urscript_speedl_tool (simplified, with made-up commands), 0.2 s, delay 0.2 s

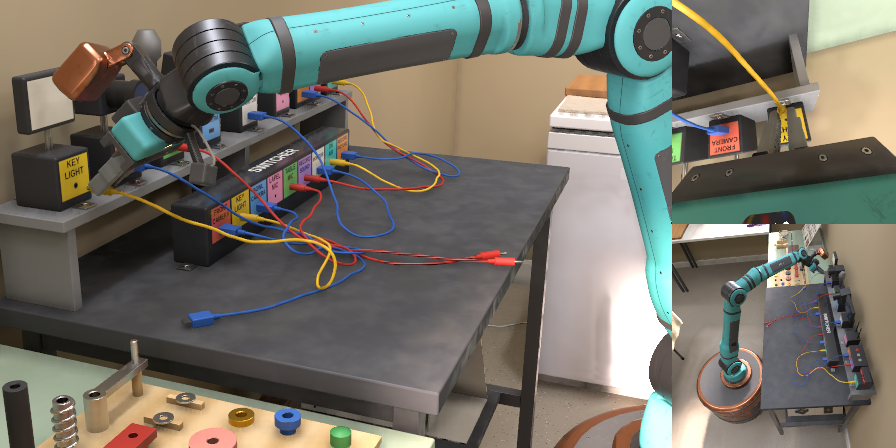R -285 301 1049, -68 68 27, -37 0 -93, 11. Camera 463, 0 32 95, 100 -1 0

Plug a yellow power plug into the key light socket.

speedl(in_tool([-0.016, -0.002, 0.014, 0.00, 0.06, 0.00]), a=5)
rq_move(255)
